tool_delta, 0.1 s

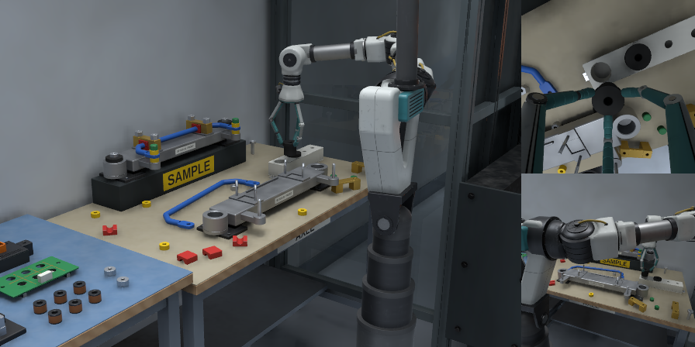R 105 698 2427, -1 100 0, 100 1 2, 46, tips 0 -31 199, 26 15 199, -24 14 199. Base. Camera 1648, 0 32 95, 100 0 0

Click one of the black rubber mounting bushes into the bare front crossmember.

R463552501499500501485t500518496i477485492m522489493 B500500500
